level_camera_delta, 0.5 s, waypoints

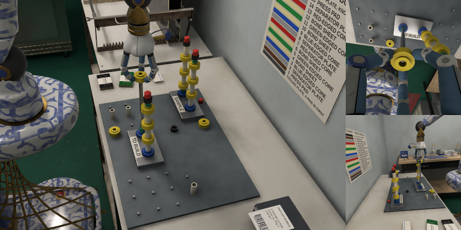R -73 620 861, 0 100 0, -6 0 -100, 33, tips 0 -26 147, 22 12 146, -21 11 147. Base. Camera 913, 3 67 74, 100 -4 0

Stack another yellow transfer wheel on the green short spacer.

R500500500500500500488t500491498i493494497m506494497
